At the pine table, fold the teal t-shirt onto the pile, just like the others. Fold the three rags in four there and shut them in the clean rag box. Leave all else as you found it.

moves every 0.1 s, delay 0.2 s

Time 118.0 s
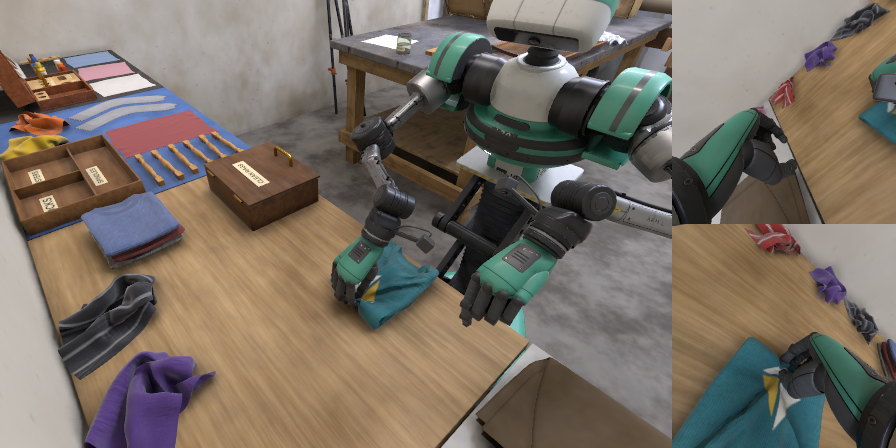C539 R513654379504600504423506436000t514549619i521561625m503560624r488557622l473559609e524613480 L556618340487598489582517554017t515475624i515430625m506456574r490460566l479461560e665597362

Rl500499500
Rr500499500
Rm501490496l500499500
hold
R501502500t506530480
R501498500500500500500r500499500
R501491500
R500483500499500501500m501489495
R500478500
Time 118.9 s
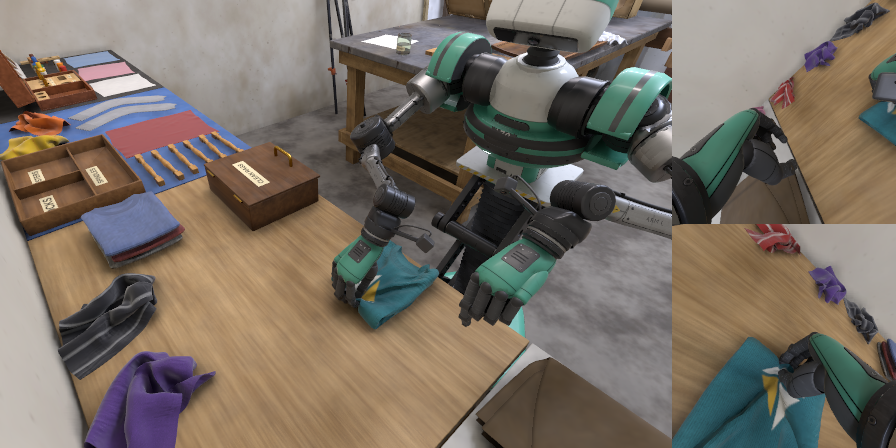C539 R513653379504600504423506436000t515549620i522561626m503560624r487555622l473557609e523613480 L556618340487598489582517554017t515475624i515430625m506456574r490460566l479461560e665597362

R501477500499500501500
R501477500
R500478501500499501500
R501478501500499501500
R502477501499499501500
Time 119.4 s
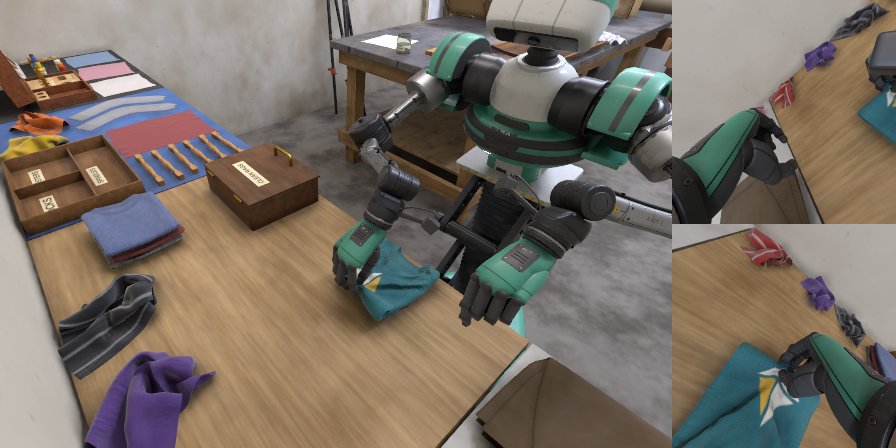C539 R513642379503600502423504436000t515549620i522561626m503559624r487555622l473557609e522610479 L556618340487598489582517554017t515475624i515430625m506456574r490460566l479461560e665597362

R502477502
R502478502500499500500e496489500
R503478502500499500500
R503477502499499501500
R503480503
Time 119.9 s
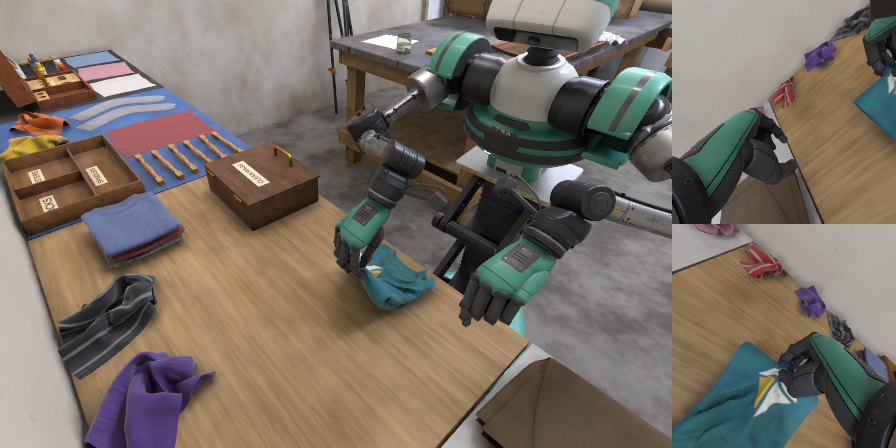C539 R514630380502600501425502434000t515549620i522561626m503559624r487555622l473557609e520606479 L556618340487598489582517554017t515475624i515430625m506456574r490460566l479461560e665596362

R502483503
R502489502500499500500
hold
R501498500
hold
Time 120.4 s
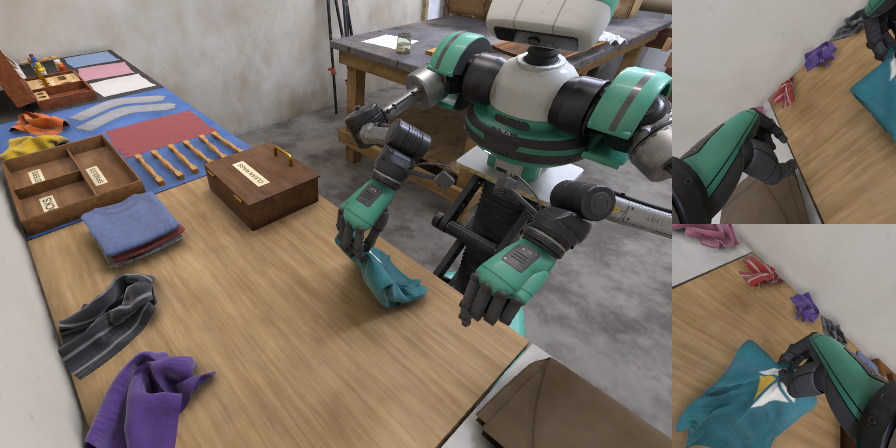C539 R516622381501600501425501434000t515549620i522561626m503559624r487555622l473557609e519602478 L556618340487598489582517554017t515475624i515430625m506456574r490460566l479461560e665596362

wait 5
L494499501503501500500t500502500i499498500
L488499503506502501500t500504500i499497500
L481500504510503503500i500497500
L477500505513504504500t500503500i500497500
L476499506515505504500t500503500
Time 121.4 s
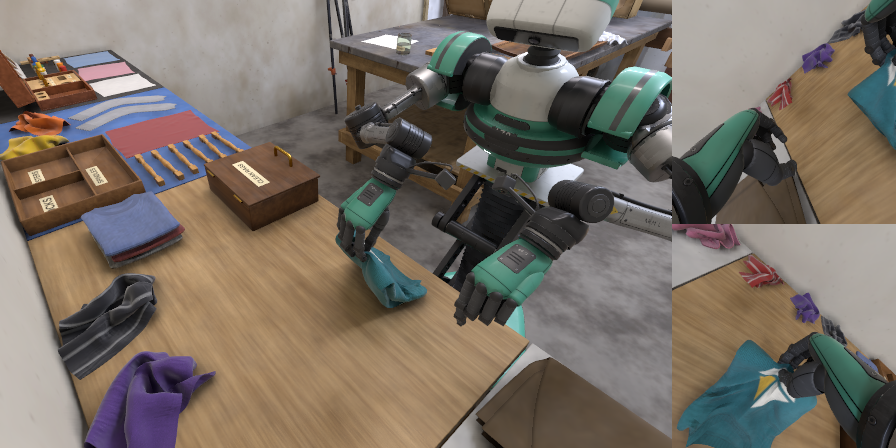C539 R516622381501600500426501433000t515549620i522561626m503559624r487555622l473557609e519602478 L553618341486599493583515554020t515477624i515429625m506456574r490460566l479461560e662597362

L478499507515505504500t501503500i500497500
L479500508515505504500t501503500i500497500
L480500509515505504500t500503500i500497500
L481500510515505504500t500503500i500497500
L482500510515504504500t500503500
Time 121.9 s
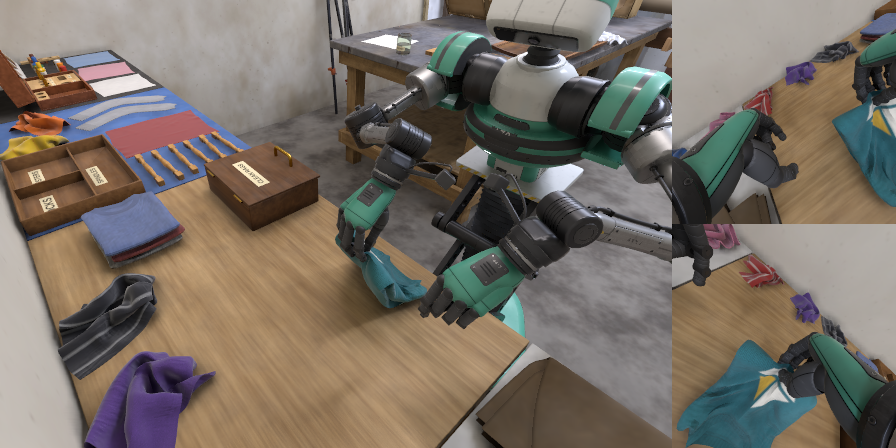C539 R516622381501600501426501433000t515549620i522561626m503559624r487555622l473557609e519602478 L541619345479596521586508550026t515482624i515424625m506456574r490460566l479461560e651601362

L483500511515504504500t500503500i500497500
L484500511514505504500
L486501511514505504500t500503500i500497500
L486502512515504504500
L487502513513504504500t500503500i500497500
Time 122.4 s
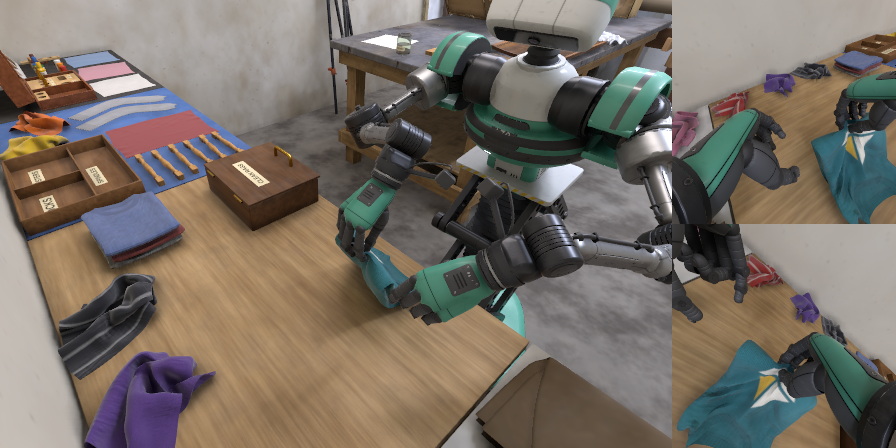C539 R516622381501600501426501433000t515549620i522561626m503559624r487555622l473557609e519602478 L531618351475584548590502543033t515486624i515420625m506456574r490460566l479461560e641604364

L488503513510504503500e489504504
L490506514506502502500
L491512516
L493519519
L495522519
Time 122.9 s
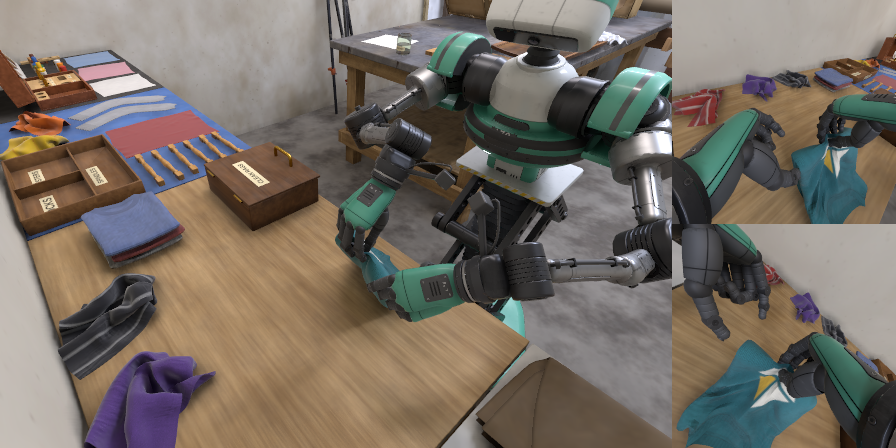C539 R516622381501600501426501433000t515549620i522561626m503559624r487555622l473557609e519602478 L524619358474572565593500537037t515489624i515417625m506456574r490460566l479461560e634607367

L497519515
L498514511
L499507506
hold
hold
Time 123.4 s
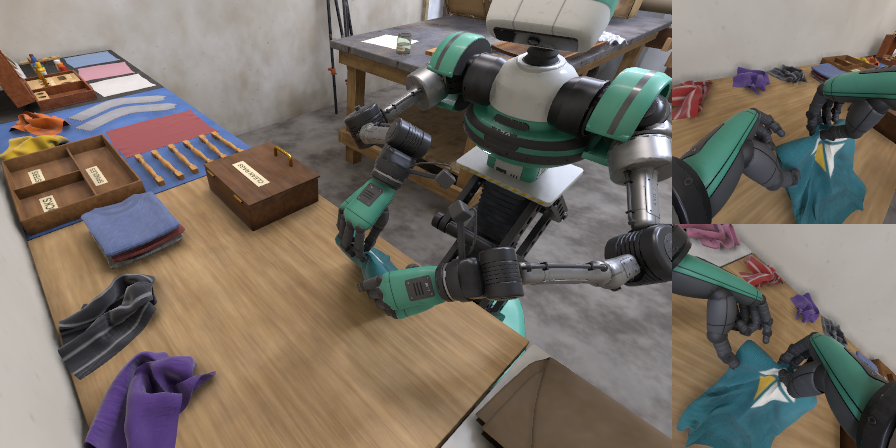C539 R516622381501600500426501433000t515549620i522561626m503559624r487555622l473557609e519602478 L521630367474571565593500537038t515489624i515417625m506456574r490460566l479461560e635612369

L501500500t500498500i500502500
Lt500494500i500505500r500500499l500500499
Lt500498500i500502500r499500500l501500500
L500499501t500494500i500505500r500500499l500500499
L501499501t500499500i500502500r500500501l500500501
Lt501493500i501507500m500500499r500500499l500500499
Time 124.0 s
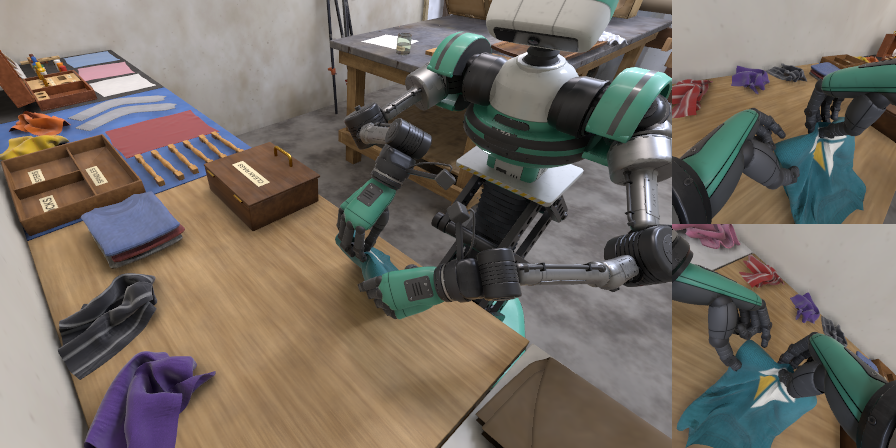C539 R516622381501600501426501433000t515549620i522561626m503559624r487555622l473557609e519602478 L521630367474571565593500537033t515486624i515420625m506456574r490460566l479461559e635613369

Lt500501500i500499500m500501500r500500501l500500501
Lt500499500i500501500
L500500501m500500501
L501500501t500498500i500502500
L501500501t500496500i500504500r500500499l500500499
Lt501484497i501516497m500500498r500500497l500500498
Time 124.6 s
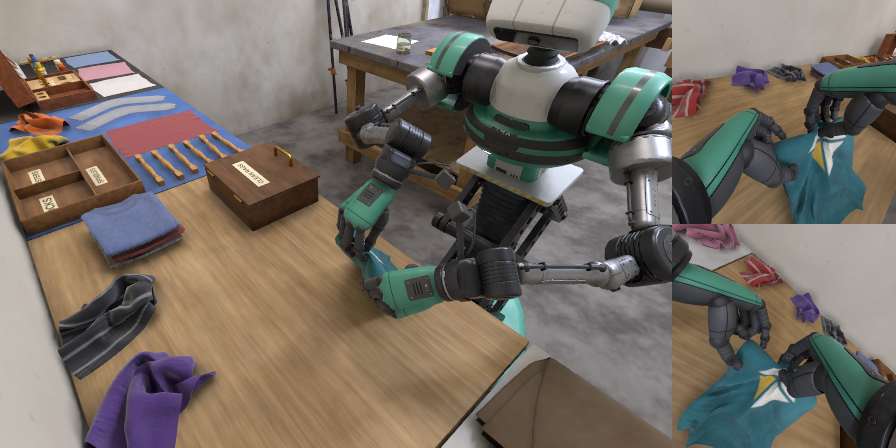C539 R516622381501600501426501433000t515549620i522561626m503559624r487555622l473557609e519602478 L521630368474571565593500537027t515482624i515424625m506457574r490460567l478461560e636613369

Lt500499500i500501500m500500499r500500499l501500500
Lt501488498i501512498m500500499r500500499l501500499
Lt502477493i503523492m500500497r500499498l501500498
L501499501t504465486i506534485r500500497
Lt503474489i504523489m500500497r500500497l501500497
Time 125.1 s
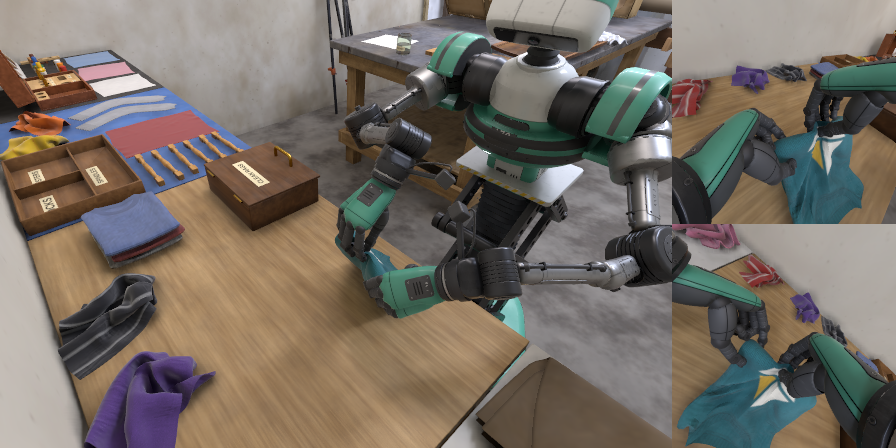C539 R516622381501600501426501433000t515549620i522561626m503559624r487555622l473557609e519602478 L521630368474571565593500537014t515473623i516433624m506457573r490460565l479461559e636613369

L501500501t502482493i503517493m500500497r500500497
Lt501489497i502511497m500500497r500500497l500500498
Lt501491497i502510497m500500497r500500497l500500498
Lt500493499i501507499m500500497l500500498
Lt500490497i501509497m500500497r500499497l500499498
